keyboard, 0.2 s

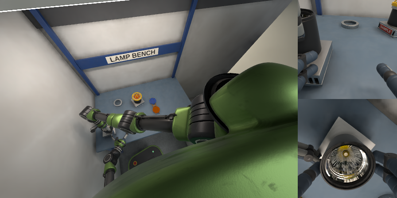R -366 842 245, -7 100 6, -82 -10 56, 76, tips 0 -47 145, 12 46 147, -12 47 147. L -258 898 222, -26 32 91, 97 3 26, 94, tips 0 56 146, 12 -55 147, -12 -55 147. Base. Camera 953, 0 85 53, 100 0 0

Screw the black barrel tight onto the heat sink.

R> a1 e21 x17 thumb 0 10 -3 index 0 -7 -1 middle 0 -8 -1 L> x2
